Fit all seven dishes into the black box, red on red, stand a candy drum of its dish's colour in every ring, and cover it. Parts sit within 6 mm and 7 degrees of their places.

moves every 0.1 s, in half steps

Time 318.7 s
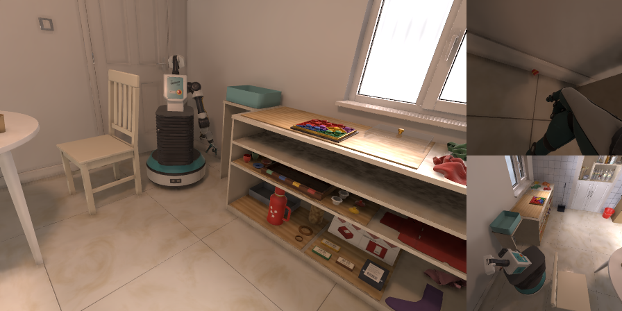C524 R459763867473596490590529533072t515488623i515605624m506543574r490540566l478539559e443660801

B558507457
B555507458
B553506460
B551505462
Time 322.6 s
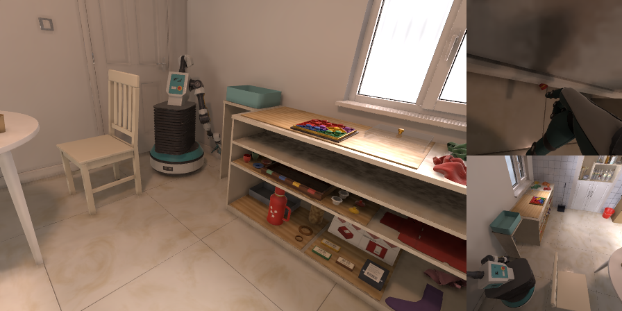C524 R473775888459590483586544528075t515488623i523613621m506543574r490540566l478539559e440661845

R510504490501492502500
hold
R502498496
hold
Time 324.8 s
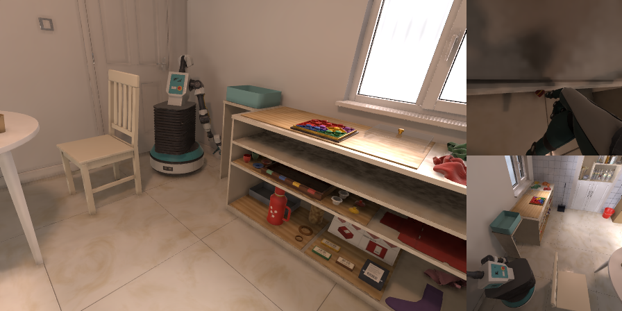C524 R478780892462592500592538511075t515488623i523613621m506543574r490540566l478539559e439663852

R511512520509528495500
R508514514506520495500
R508514509
R503512503
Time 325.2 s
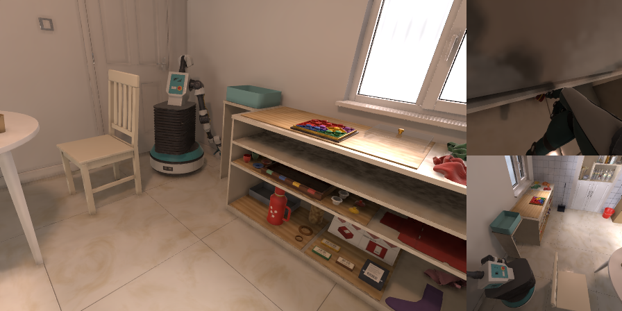C524 R480783895465593509594535500075t515488623i523613621m506543574r490540566l478539559e438665858

R501508502
hold
hold
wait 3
R502496499
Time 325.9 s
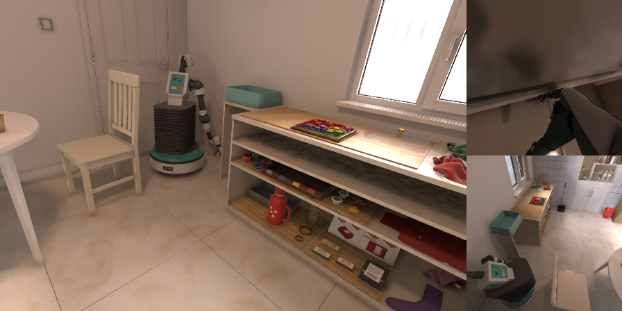C524 R480785896465593509594535500075t515488623i523613621m506543574r490540566l478539559e438666860

hold
hold
hold
R500500500
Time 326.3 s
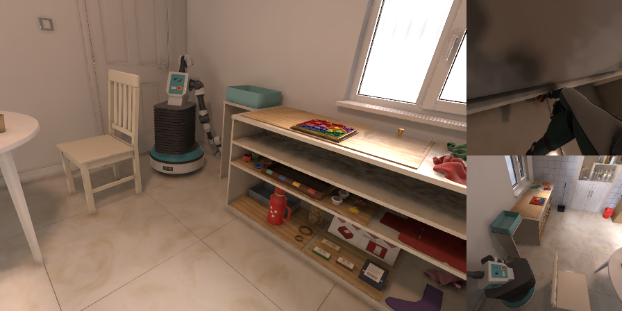C524 R480785896465593509594535500075t515488623i523613621m506543574r490540566l478539559e438666860

R500504500
hold
hold
hold
R499500498
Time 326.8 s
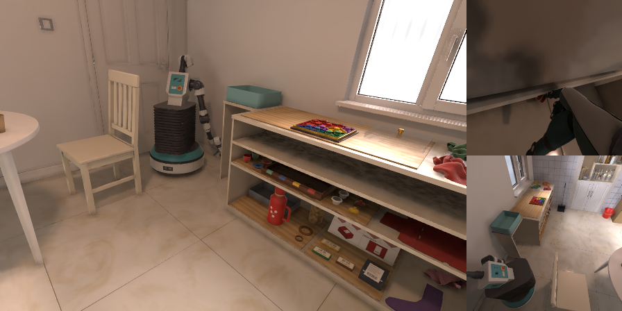C524 R480786896465593509594535500075t515488623i523613621m506543574r490540566l478539559e438666862

R499502498
hold
hold
hold
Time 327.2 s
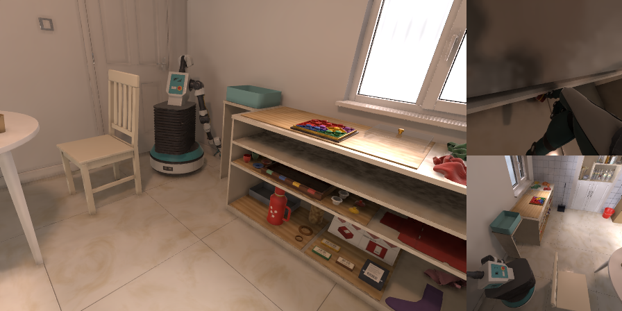C524 R480787895465593509594535500075t515488623i523613621m506543574r490540566l478539559e438667864

R498500501
R500502500
hold
R499498498
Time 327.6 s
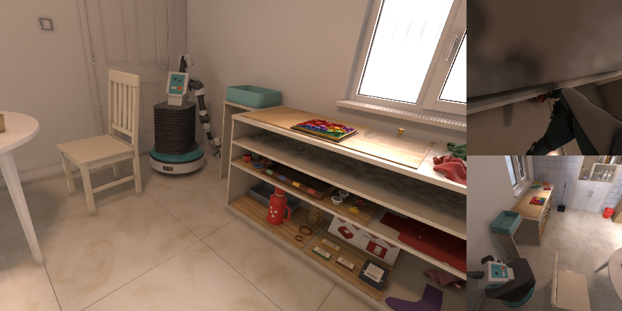C524 R480787896465593509594535500075t515488623i523613621m506543574r490540566l478539559e438667865

Ri501502499
hold
Ri501502499
R500498500
R500502500
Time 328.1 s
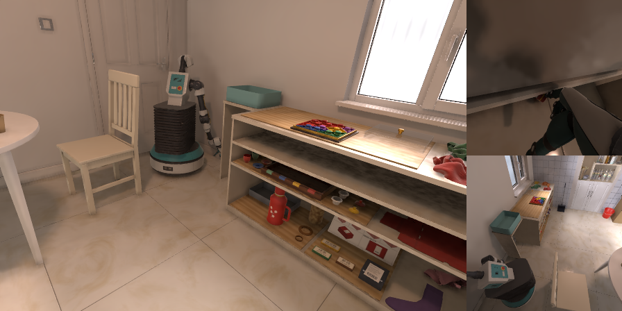C524 R480788895465593509594535500076t515488623i524613621m506543574r490540566l478539559e438667865

hold
hold
R497500500i500502499
Ri499502499
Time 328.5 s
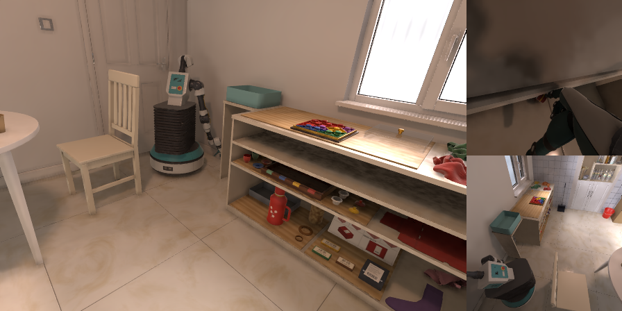C524 R481788896466594509594534500076t515488623i524613621m506543574r490540566l478539559e438667866

hold
hold
R492498499
R487498500
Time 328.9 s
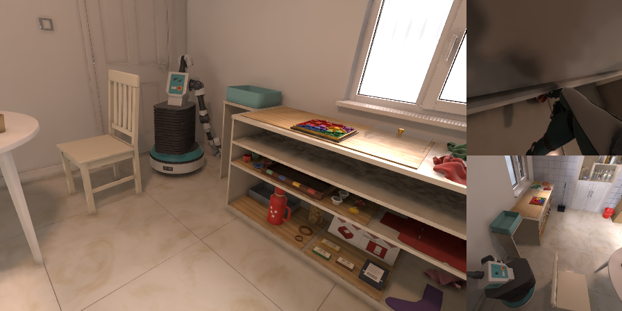C524 R480788896466594509594534500076t515488623i523615621m506543574r490540566l478539559e438667866

R482498499i501502499
R480498501
R477500500i502501499
R479500499i502501499
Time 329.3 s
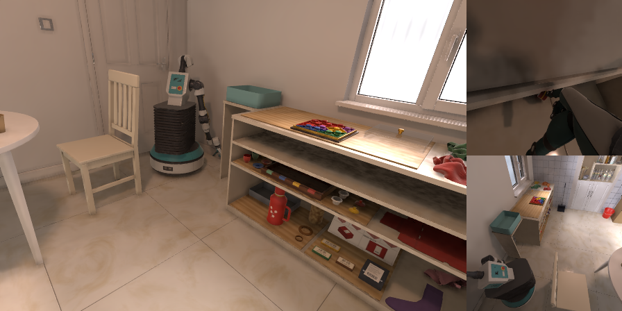C524 R477788896466594509594534500077t515488623i524616620m506543574r490540566l478539559e436667864

R479500499
R477502500i501502499
R478504502i500502499
R477504500i499502499
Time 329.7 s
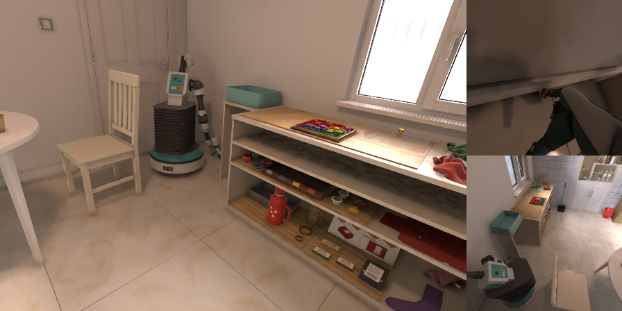C524 R474788896467594509594534500078t515488623i524617619m506543574r490540566l478539559e434667863

R477504500i499502499
R474502500i500502499
R476502499i501502499
R479500499i502501499
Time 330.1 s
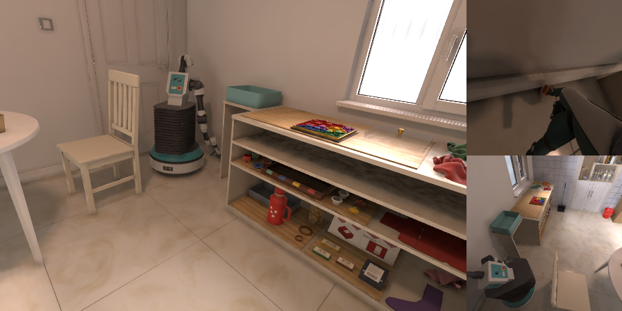C524 R470788896466594509594534500079t515488623i523621617m506543574r490540566l478539559e432667861

Ri503501499
R493498501i502501499
Ri500502499
Ri499502499
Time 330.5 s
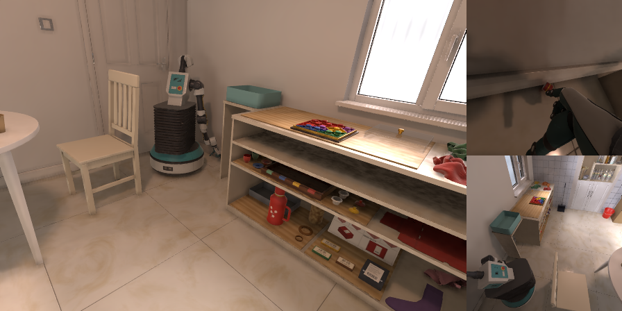C524 R468788896465593509594535500078t515488623i525618619m506543574r490540566l478539559e432667861

hold
Ri499502499
R500496500
hold
Ri500501499
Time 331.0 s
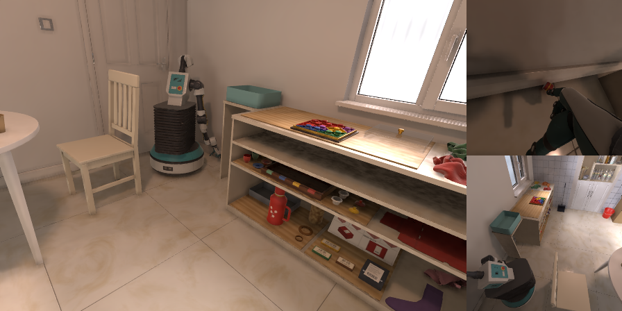C524 R468788896465593509594535500079t515488623i524621617m506543574r490540566l478539559e432667861

R507488499498498501500i500501499
R514480502495498504500
R524478501495498504500i500502499
R530486499i500502499
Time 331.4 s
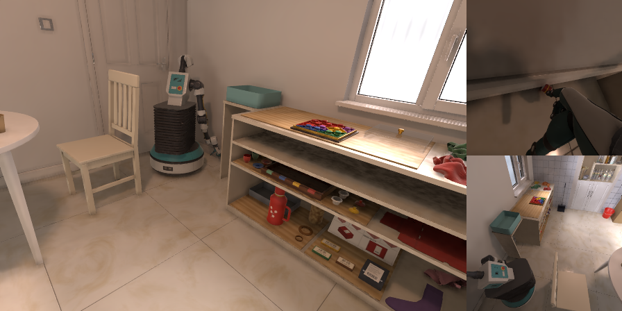C524 R471786896463593506593537500078t515488623i524618618m506543574r490540566l478539559e433667859

R534496498
R533502499i500501499
R523506500i500501499
R512506498
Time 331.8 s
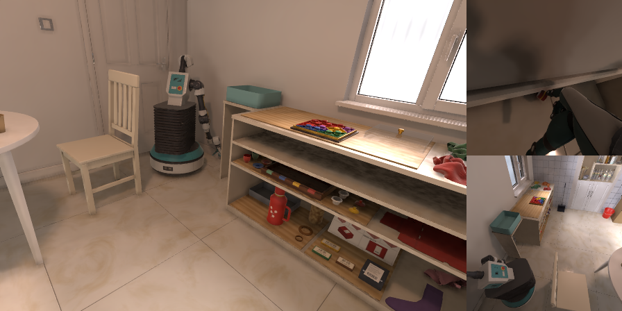C524 R477787896463593506593537500078t515488623i524618619m506543574r490540566l478539559e437667862

R501508502i500502499
R497506500i500502499
R490502500
R483498498i501501499
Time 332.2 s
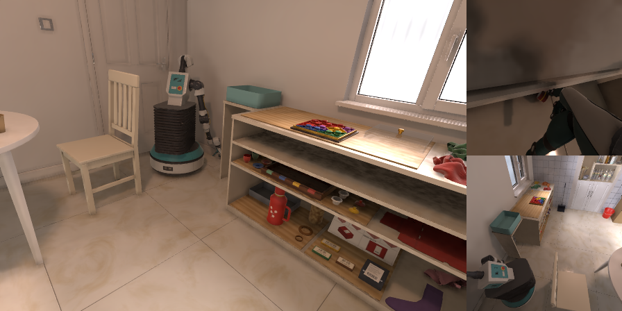C524 R477788896463593506593537500079t515488623i524620618m506543574r490540566l478539559e437667865

R480496501i501501499
R479496499i501501499
R477498500i501502499
R474498500i501502499
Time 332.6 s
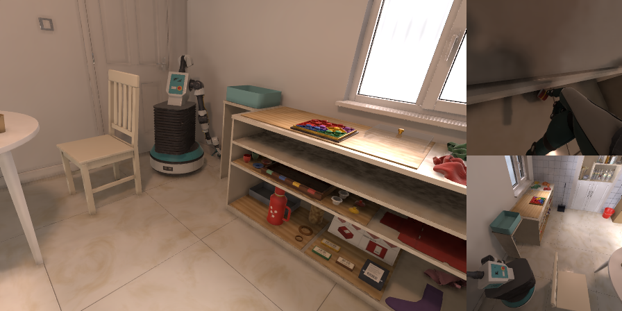C524 R474788896464593506593536500079t515488623i524620618m506543574r490540566l478539559e435667863

R474500500i501502499
R474500500i500501499
R476502502i500501499
R476504502i500502499
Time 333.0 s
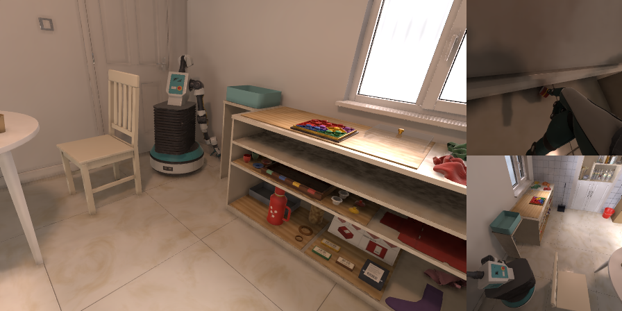C524 R469788896464593506593536500080t515488623i524622616m506543574r490540566l478539559e432667861

R477504500i501502499
R477504500
R480498501i502501499
R482494499i503501499
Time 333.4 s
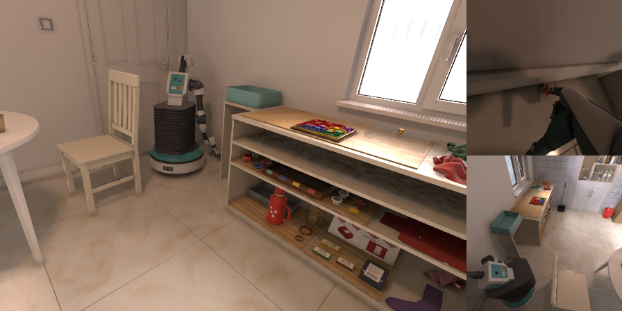C524 R465788897465593506594535500082t515488623i524625614m506543574r490540566l478539559e430667860

R490486500i502501499
R497480500i501502499
R503482500i499502499
hold
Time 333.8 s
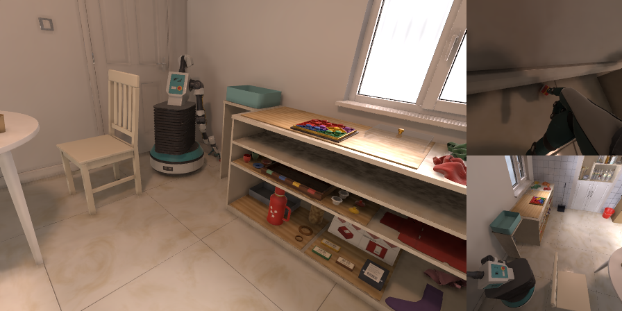C524 R464786897463593506593537500081t515488623i526624615m506543574r490540566l478539559e430667856

Ri499501499
Ri499501499
hold
R506496501i500502499
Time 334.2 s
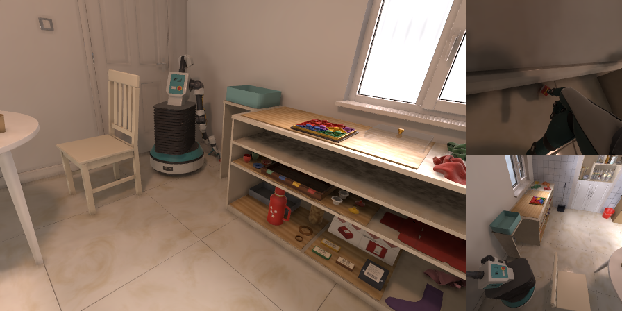C524 R464786897463593506593537500080t515488623i524623616m506543574r490540566l478539559e430667856

R517492505500500503500i500502499
R531490506501500507500
R541490506502500509500i500501499
R538498500503500510500i500501499
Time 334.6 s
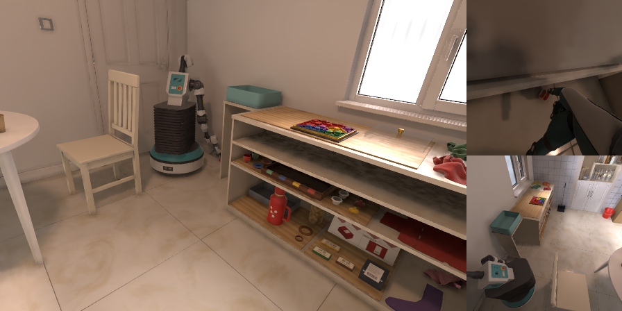C524 R469785897460591507591540500081t515488623i524624615m506543574r490540566l478539559e434666857

R534506498503502510500
R526514497502502509500i500502499
R516518500i500502499
R504518499500500503500
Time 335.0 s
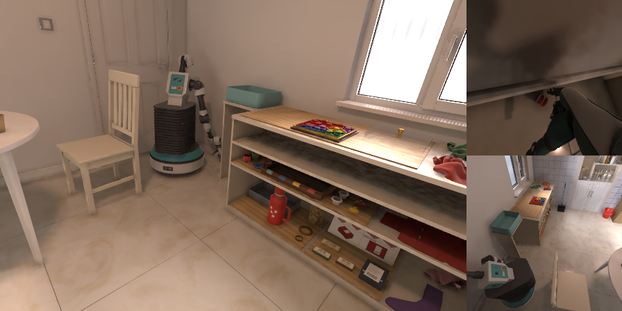C524 R474787897455589508589545500081t515488623i524623616m506543574r490540566l478539559e438667864

R497514500i500501499
R494508499i500501499
R492504499500500503500
R490498500499500506500i500502499
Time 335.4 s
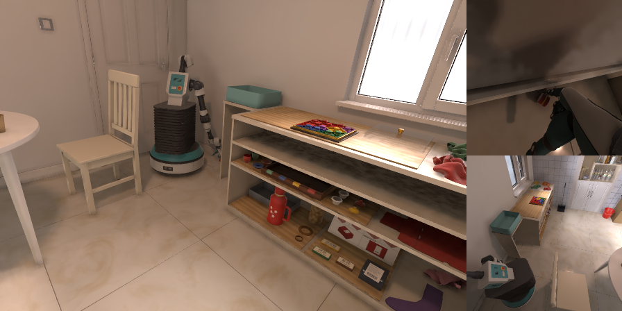C524 R474790897453588508588547500080t515488623i524622617m506543574r490540566l478539559e438667870

R486496501499500508500i500502499
R484494500499500508500
R483494501499500508500i500501499
R486492498501500507500i500501499
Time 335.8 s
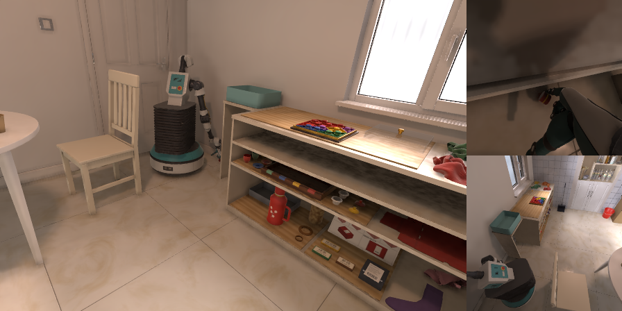C524 R471790897449586508586551500081t515488623i524623616m506543574r490540566l478539559e439667870

R490494500
Ri500502499
Ri500502499
hold
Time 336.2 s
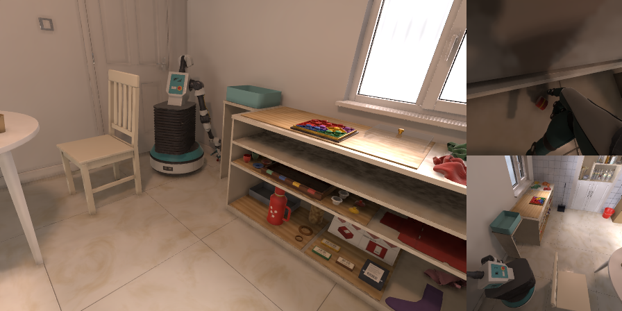C524 R470790897447584508585553500080t515488623i524622616m506543574r490540566l478539559e439667869

Ri500501499
Ri500501499
hold
Ri501502499
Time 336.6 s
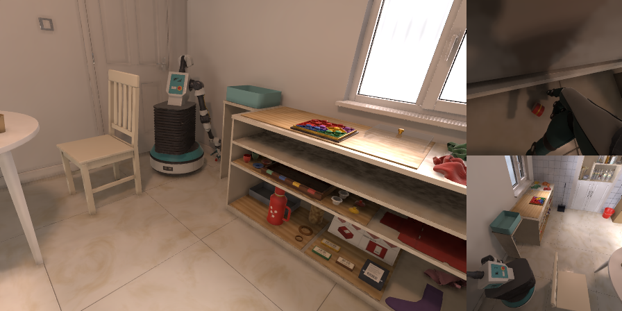C524 R470790897447584508585553500079t515488623i524620617m506543574r490540566l478539559e439667869

Ri501502499
hold
Ri500501499
Ri500501499
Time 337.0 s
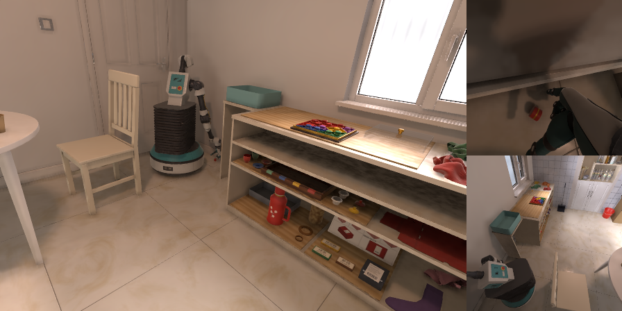C524 R470790897447584508585553500080t515488623i524622617m506543574r490540566l478539559e439667869

hold
Ri500502499
Ri500502499
hold
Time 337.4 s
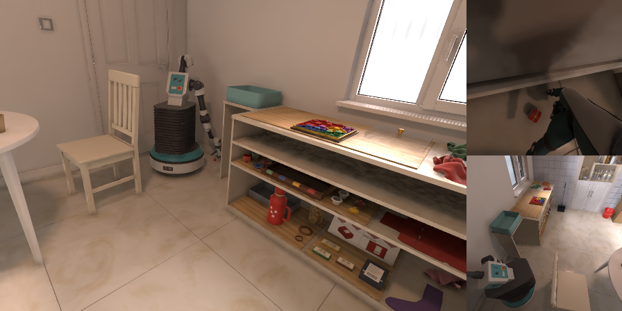C524 R470790897447584508585553500079t515488623i524620618m506543574r490540566l478539559e439667869

Ri500501499
Ri500501499
R492494499498498504500
R483492501498498507500i500502499
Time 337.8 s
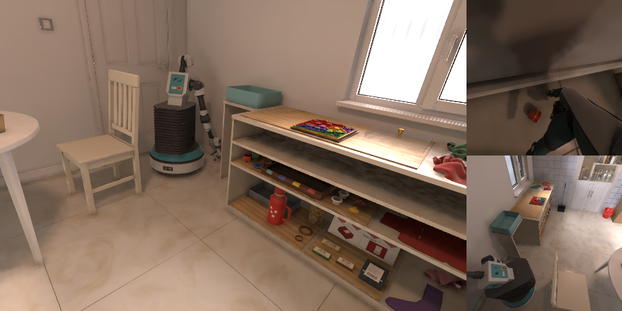C524 R469790897447584508585553500078t515488623i524619618m506543574r490540566l478539559e439667869

R473490501499498511500i500502499
R468490502497498513500
R467492501496498514500i500501499
R471492503496498514500i500501499
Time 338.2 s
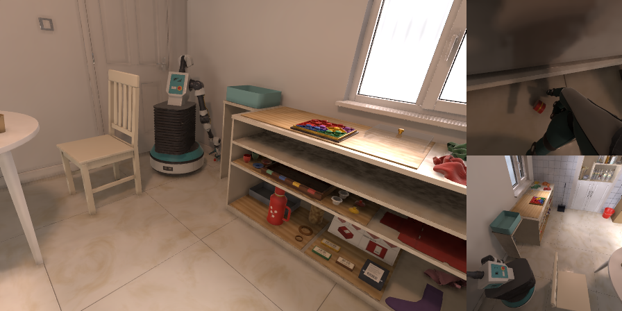C524 R464788898440580505580560500079t515488623i524620618m506543574r490540566l478539559e438667866

R479494499496498511500
R486494501498498507500i500502499
R490494500498498504500i500502499
R490494500500498503500
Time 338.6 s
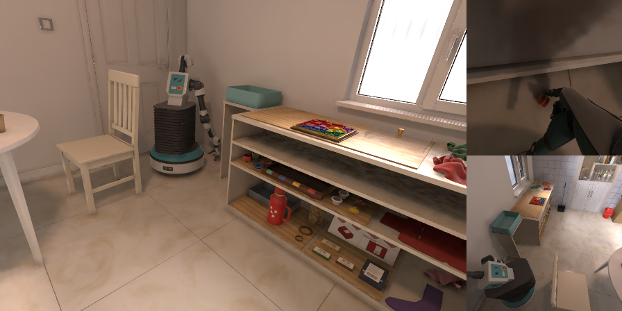C524 R460788898435576503576565500079t515488623i524619618m506543574r490540566l478539559e438667867

R492494499500498503500i500501499
R492496499i500501499
R491496502500500503500
R490496500i500502499
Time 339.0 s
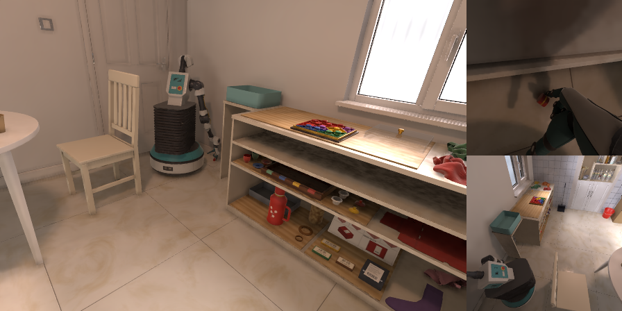C524 R458788898434575502575566500077t515488623i524617619m506543574r490540566l478539559e438667866

R491494502500500503500i500502499
R492494499
R493494501500498503500i500501499
R492496499i500501499
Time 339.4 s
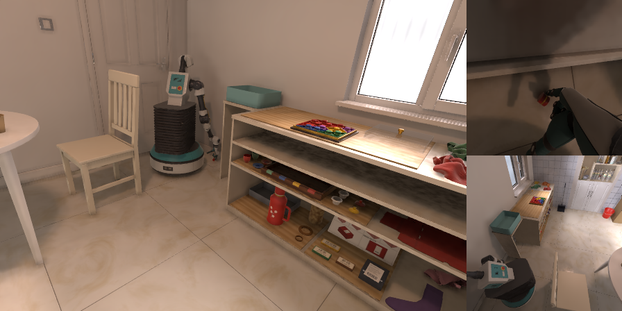C524 R457787898433574502574567500078t515488623i524618618m506543574r490540566l478539559e438667866

R493496501500500503500
R492494499500500503500i500502499
R493494501498500504500i500503498
R493492501498498501500
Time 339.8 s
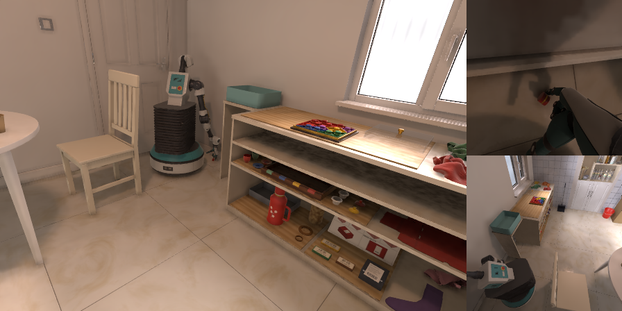C524 R455787898432573501573568500079t515488623i524620617m506543574r490540566l478539559e438667865

R496486501499498496500i500502499
R496480498498498491500i501503498
R499484498499500493500
hold
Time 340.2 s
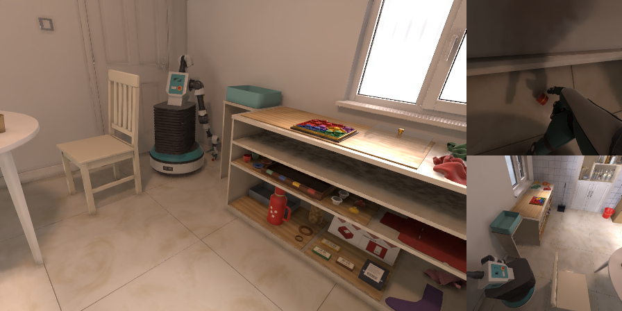C524 R455785898434575499575566500081t515488623i525624615m506543574r490540566l478539559e436667861

Ri500503498
Ri500503498
Ri500503498
Ri500503498
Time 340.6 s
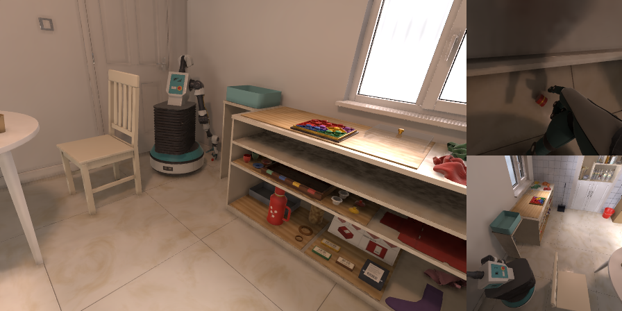C524 R455785898434575500575566500082t515488623i525627613m506543574r490540566l478539559e436667861

Ri500503498
R508498501501502494500
R518498503502504486500i500501499
R525496506503504482500i500501499
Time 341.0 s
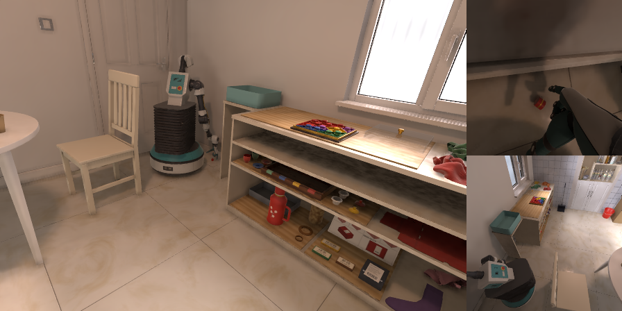C524 R457785898438579501579562499084t515488623i525630610m506543574r490540566l478539559e436667861

R528496506504504479500
R529498505502504480500i500502498
R527498504502506480500i500502498
R528498506504506479500i500503498
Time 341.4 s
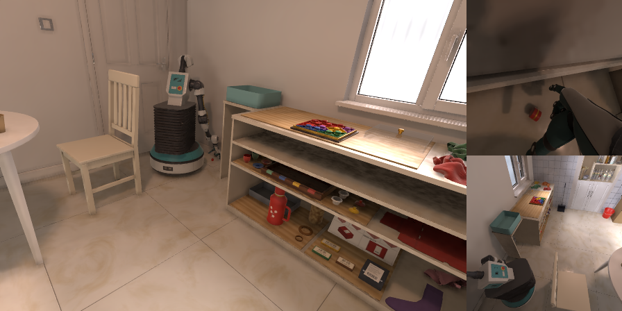C524 R463785900449586504586551498085t515488623i525632608m506543574r490540566l478539559e434667860

R525498506505504481500i500503497
R518498503503502487500
Ri500501499
Ri500501499
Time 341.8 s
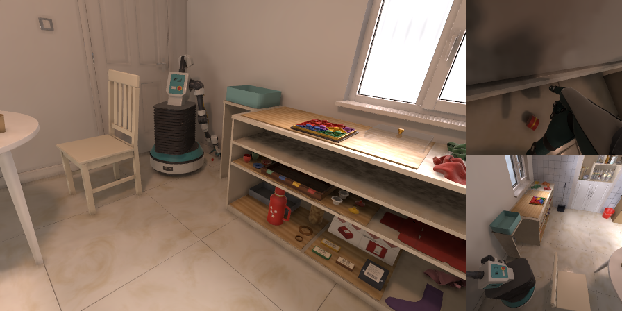C524 R467786900455589506589545497085t515488623i525632609m506543574r490540566l478539559e434667861

hold
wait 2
Ri500497503m500500508
Ri500487509m499510530
Ri500482511m499537546
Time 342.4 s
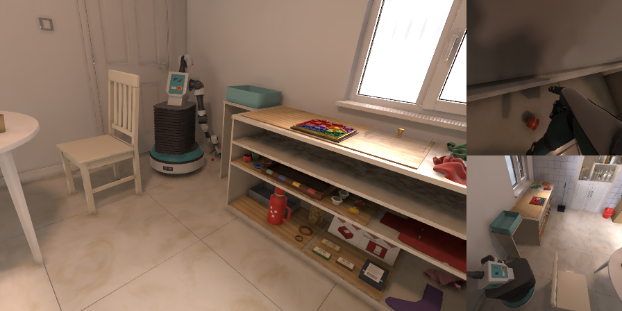C524 R467786900455589506589545497083t515488623i525629611m506543580r490540566l478539559e434667861

Ri499480511m501559539
Ri499486506m501544519
Rm501525502
Rm500511499
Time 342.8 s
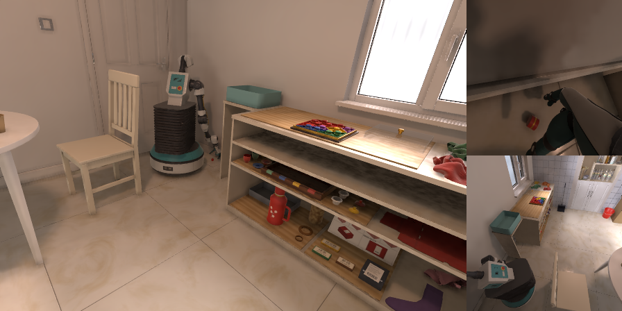C524 R467786900455589506589545497096t515488623i523604625m506599626r490540566l478539559e434667861

hold
R498498501t500509501i500493500m500488500
R496502501t500512501i500491499m500488500
R494506502500500497500t500515501i500491499m500488500
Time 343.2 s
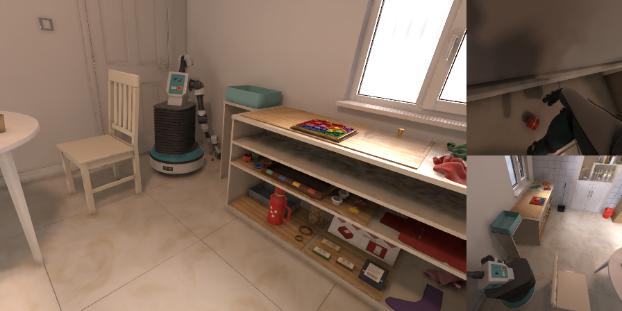C524 R466786900455589506589545497084t515496624i523595626m506594625r490540566l478539559e433667861

R491508502t500513500i500491499m500488500
R492510499t500513500i500487500m500488500
R492508499t500512500i500487500m500488500
R493508501t500505500i500497500m500499500r500500499l501501500
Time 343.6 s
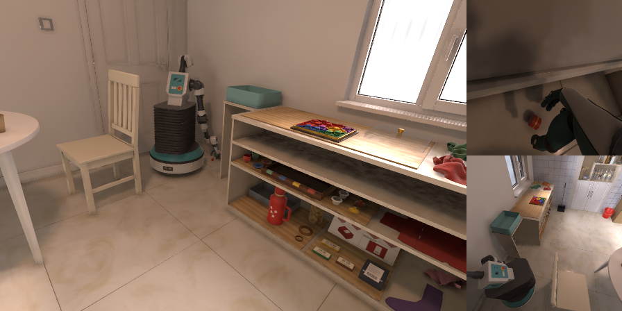C524 R465788901456590506590544497057t515510624i523583625m506582625r490540566l478539559e432668864

R494506502t499500500i500498500m500498500r501500500
R494504499t500499500r500500501
R496502498t500504500i500496500m500496500r500500499
R497502500t500501500i501500500m500499500r499500500
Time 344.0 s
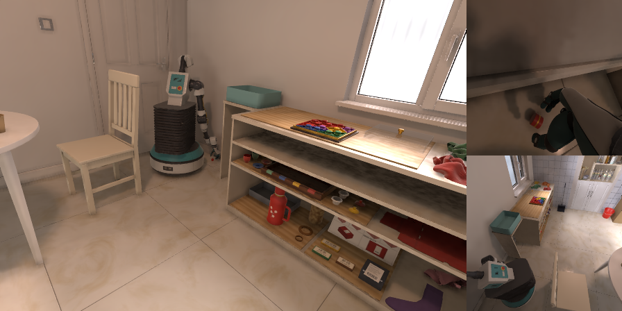C524 R464790901456590506590544497050t515514624i523578625m506578625r490540566l479539559e432668867

R497502500t500505500i500498500m500497500r500500499
R497500500t500501500i500499500m500499500r500500501
R496500498t500506499i500497500m500497499r500500499l500500499
Rt500499500i500500501m500501500r500500501l500500501
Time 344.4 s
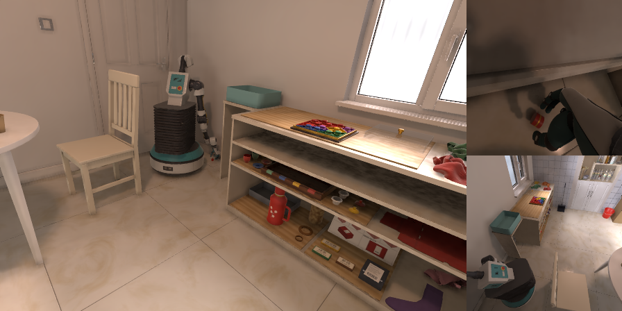C524 R463791901456590506590544497045t515517624i523577625m506576625r490540566l479539559e431669868

R497500500t500499500i500501500
hold
hold
hold
hold
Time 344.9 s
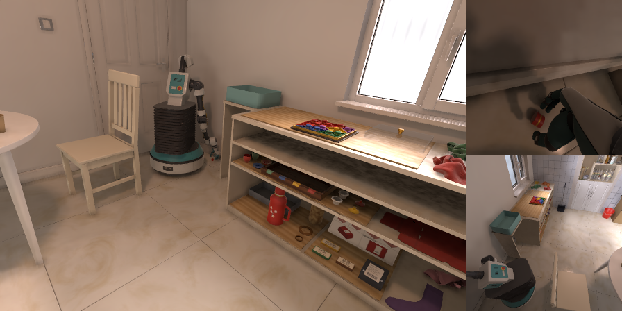C524 R463791901456590506590544497045t515517624i524577625m506577625r490540567l479539560e431669869

R497504500
R496510498
R496514498
R497512497
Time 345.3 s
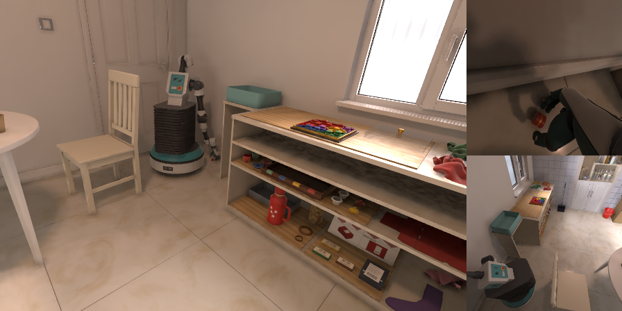C524 R463794900456590506590544497045t515517624i524577625m506577625r490540567l479539560e431669874

R499508498
R499504498
hold
R497498500501502502500
